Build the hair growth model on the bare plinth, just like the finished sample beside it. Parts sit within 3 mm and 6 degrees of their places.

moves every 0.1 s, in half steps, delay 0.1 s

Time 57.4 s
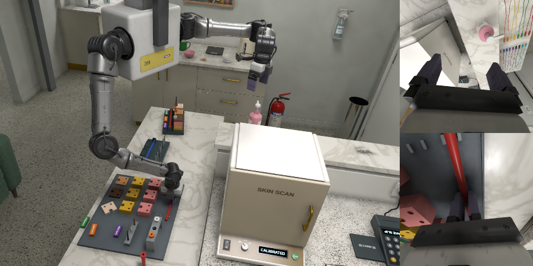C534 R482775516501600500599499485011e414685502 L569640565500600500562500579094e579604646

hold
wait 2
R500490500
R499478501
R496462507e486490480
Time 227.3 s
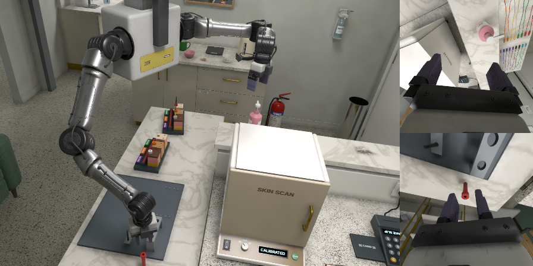C534 R461748439500600500594500533036e400668481 L569640565500600500562500579094e579604645

R501524479
R500518492500498500500
R501510499
hold
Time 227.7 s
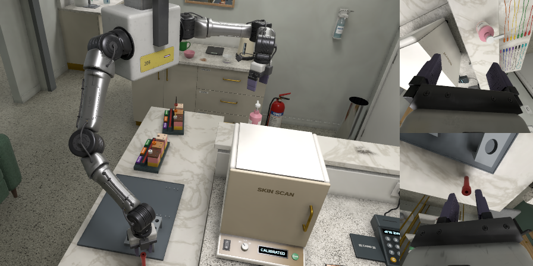C534 R461753433500600500593500536036e408669481 L569640565500600500562500579094e579604645

R499500501
hold
hold
hold
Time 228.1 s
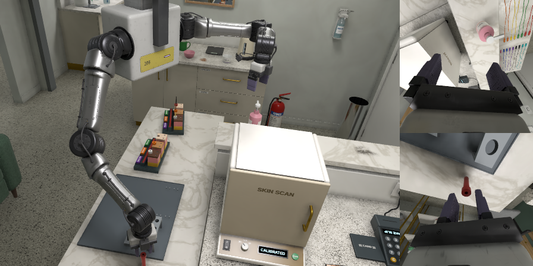C534 R461753433500600500593500536036e407669481 L569640565500600500562500579094e579604645

hold
R500508500
R499518499
R500528500
R500532500
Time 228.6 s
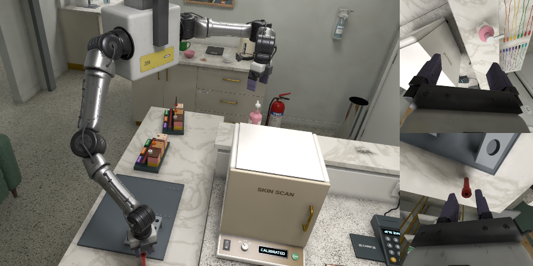C534 R461755433500600500593500536036e409669481 L569640565500600500562500579094e579604646

R500526500
R500514500
R500506500
hold
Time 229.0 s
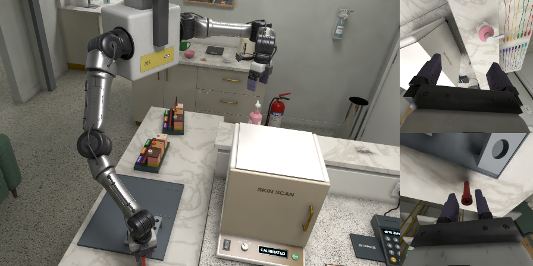C534 R461760433500600500593500536036e413671482 L569640565500600500562500579094e579604646

hold
R499500499500500500477
hold
hold
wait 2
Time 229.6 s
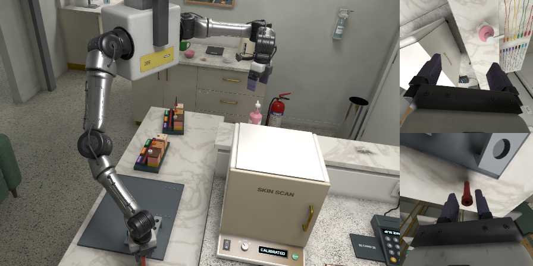C534 R461761432500600500593500536030e414671483 L569640565500600500562500579094e579604646

hold
hold
hold
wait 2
R500490500
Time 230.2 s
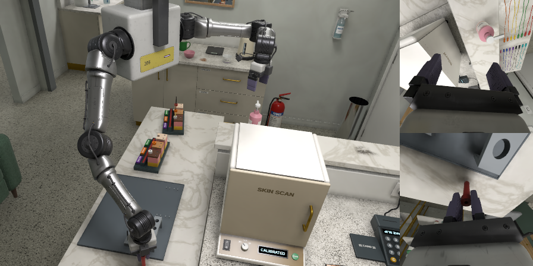C534 R461761432500600500593500536020e414671483 L569640565500600500562500579094e579604646

R501476501
R500454503
R500434511e442478482
R497418528e429472481
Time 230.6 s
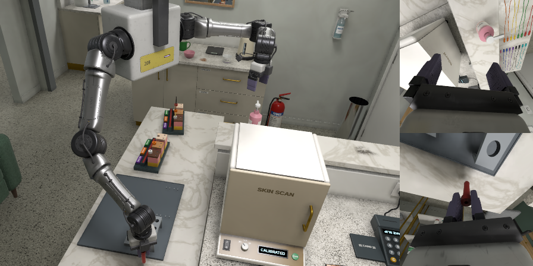C534 R461753433500600500593500536020e409669481 L569640565500600500562500579094e579604646

R499414550e425472488
R498428574e431478497
R497446592
R497466603
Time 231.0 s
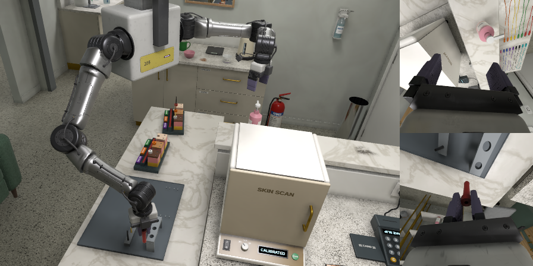C534 R461736446500600500593500536020e393664479 L569640565500600500562500579094e579604646

R497482609
R497492612
R497496612
R500496612
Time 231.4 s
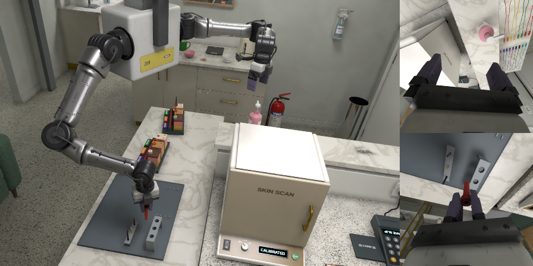C534 R460732470500600500593500536020e383663482 L569640565500600500562500579094e579604646

R498498610
R496498610
R496496610
R496496610
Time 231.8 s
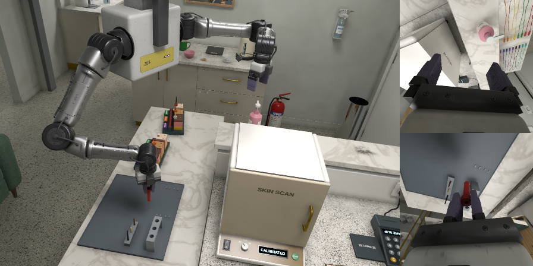C534 R459731494500600500593500536020e379668489 L569640565500600500562500579094e579604645

R497496609
R497496609e505530541
R498496610
R497496609
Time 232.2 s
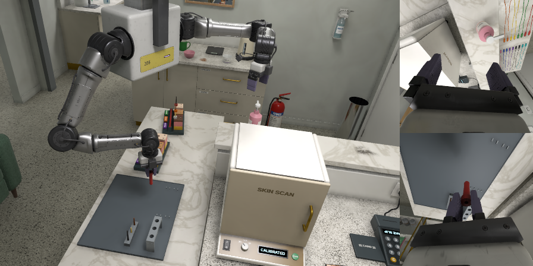C534 R458730518500600500593500536020e379675498 L569640565500600500562500579094e579604645

R496498610
R496496610
R498496610
R497496609
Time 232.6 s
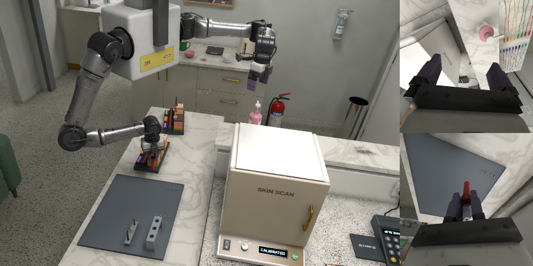C534 R457729543500600500593500536020e381683511 L569640565500600500562500579094e579604645

R496496610e515528568
R496496610e518524568
R497496609
R497496609
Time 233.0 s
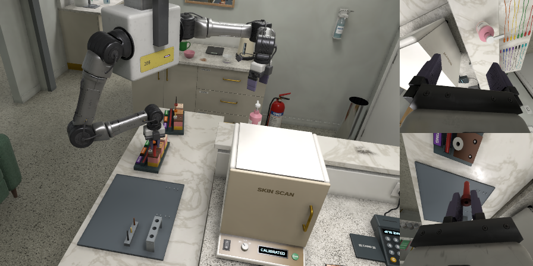C534 R456729567500600500593500536020e384689527 L569640565500600500562500579094e579604645

R497496612
R496496610e518510576
R496496610503498500500
R497498609
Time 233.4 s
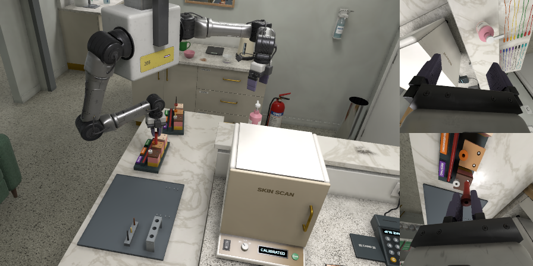C534 R455728592500600500593500536020e387692545 L569640565500600500562500579094e579604645

R497502609
R497506598e518496568
R497512583e518496554
R498522562e515496539
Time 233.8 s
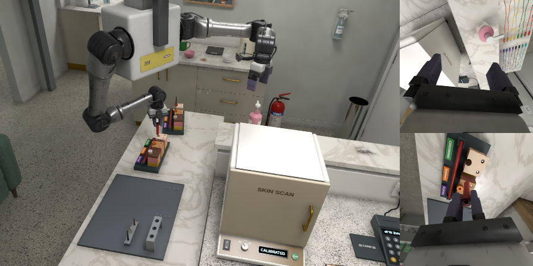C534 R455729614500600501593500537020e391692562 L569640565500600500562500579094e579604645

R499528544
R499524521
R499518507
R500510500
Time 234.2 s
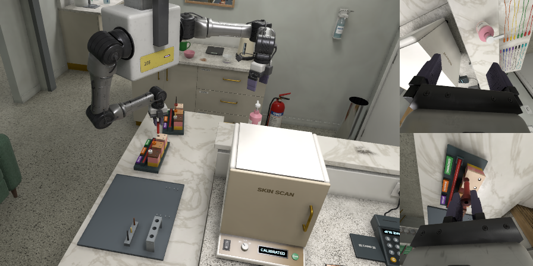C534 R454734622500600501593500537020e393691568 L569640565500600500562500579094e579604645

hold
hold
hold
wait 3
R500506500499500501500
